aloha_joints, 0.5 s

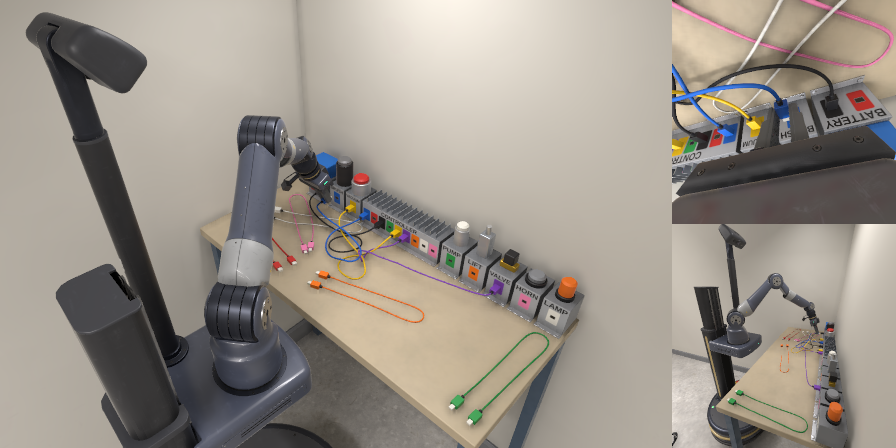R joints -40 54 63 -21 45 50, 586 362 76, 42 1 -91, -4 100 -1, 17. Torso joints 517. Base. Camera -222 -645 939, 52 61 -60, 75 -66 -3
[-0.692, 0.939, 1.107, -0.374, 0.784, 0.878, 0.15, 0.517, 0.000, 0.000, 0.000]

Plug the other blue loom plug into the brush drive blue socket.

[-0.683, 1.007, 1.049, -0.366, 0.768, 0.855, 0.00, 0.517, 0.000, 0.000, 0.000]
